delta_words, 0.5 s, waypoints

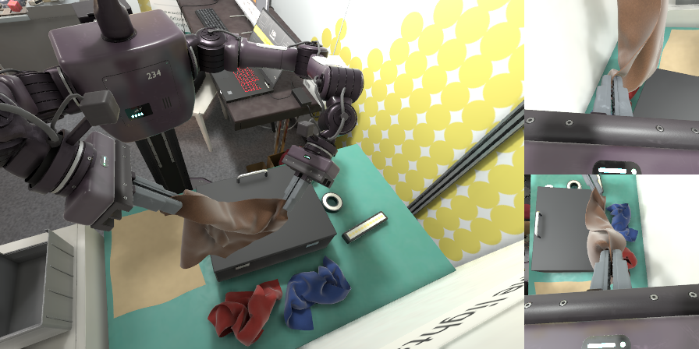R -114 333 180, 63 77 11, 36 -16 -92, 3. L 81 481 264, -48 53 -70, -61 37 70, 2. Base. Camera 848, 5 82 58, 100 -6 0

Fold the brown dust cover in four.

R right 9 down 25 away 25 tipnear 3 tipleft 2 close 3 L right 32 up 14 away 28 cw 10 tipright 13 close 2 B500500500
